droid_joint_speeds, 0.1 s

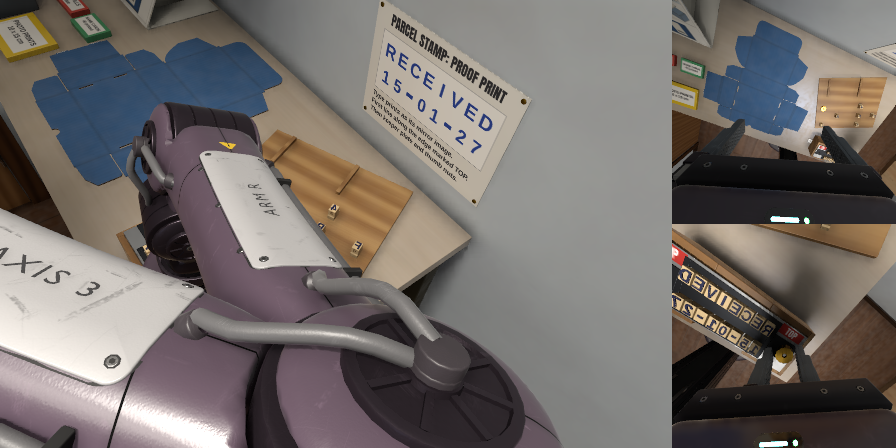R joints 86 72 -115 137 -70 -22 122, 272 -249 92, 0 0 -100, 48 -88 0, 31. L joints 134 13 -133 72 -77 50 143, 571 153 395, 0 0 -100, 9 -100 0, 110. Torso joints 785. Base. Camera 145 -501 635, 51 34 -79, 64 -76 8

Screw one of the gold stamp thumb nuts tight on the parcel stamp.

[-0.02, -0.13, 0.05, -0.04, -0.11, 0.02, -1.92, 0.71, 0.00, 0.00, 0.00, -0.01, 0.00, 0.00, 0.00, 0.00, 0.000, 0.000, 0.000, 0.00]
